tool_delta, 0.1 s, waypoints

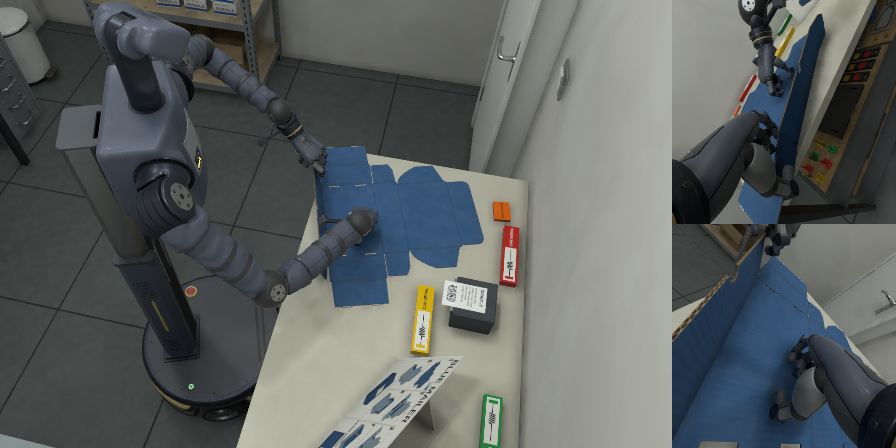R 84 1439 1009, 7 100 1, 15 -1 99, 28, tips 15 18 106, 16 77 107, 6 44 74, -10 40 66, -21 39 60. L -57 1389 1209, 21 98 2, -69 13 71, 28, tips 16 -17 107, 16 -76 107, 6 -44 74, -10 -40 66, -21 -39 59. Base. Camera 1437, 1 81 59, 100 -1 0

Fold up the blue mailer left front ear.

R503499519500502500503t503497501i499501501m500500500r500500500l500500499 L493495505500500529500t500500500i500500500m500500498r500500499l499500500 B500500500
